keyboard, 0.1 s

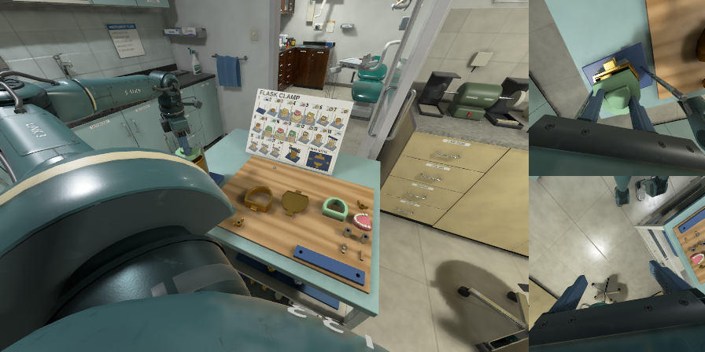R 428 190 -47, 0 100 0, -64 0 77, 110. L -279 349 562, 0 100 0, 56 0 -83, 44. Base. Head 50 40. Camera 515, 0 65 76, 100 0 0

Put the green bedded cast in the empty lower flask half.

L> f1 x8
